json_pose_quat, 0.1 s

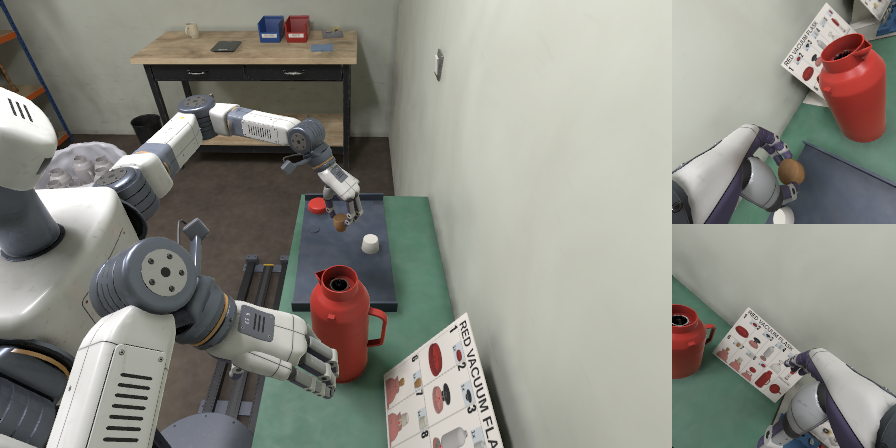R 406 -171 1252, 0 0 -100, 100 0 0, 96, tips 15 -12 123, 21 106 124, 4 106 125, -13 107 122, -28 104 102. L 513 334 1080, 0 0 -100, -81 58 0, 30, tips 15 -23 124, 24 -68 125, 6 -67 125, -10 -43 56, -22 -42 51. Base. Camera 469 -429 1716, 3 76 -65, 100 -5 -2
{"right": {"position": [0.406, -0.171, 1.252], "rotation": [0.000, -0.707, -0.707, 0.001], "gripper": 0.096, "thumb": [0.015, -0.012, 0.123], "index": [0.021, 0.106, 0.124], "middle": [0.004, 0.106, 0.125], "ring": [-0.013, 0.107, 0.122], "little": [-0.028, 0.104, 0.102]}, "left": {"position": [0.513, 0.334, 1.080], "rotation": [0.000, 0.457, -0.889, -0.002], "gripper": 0.030, "thumb": [0.015, -0.023, 0.124], "index": [0.024, -0.068, 0.125], "middle": [0.006, -0.067, 0.125], "ring": [-0.010, -0.043, 0.056], "little": [-0.022, -0.042, 0.051]}, "base": [0.000, 0.000, 0.000]}

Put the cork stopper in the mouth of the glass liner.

{"left": {"position": [0.513, 0.286, 1.120], "rotation": [0.002, 0.457, -0.889, -0.002], "gripper": 0.015, "thumb": [0.017, -0.041, 0.120], "index": [0.023, -0.058, 0.123], "middle": [0.006, -0.060, 0.122], "ring": [-0.010, -0.044, 0.056]}}
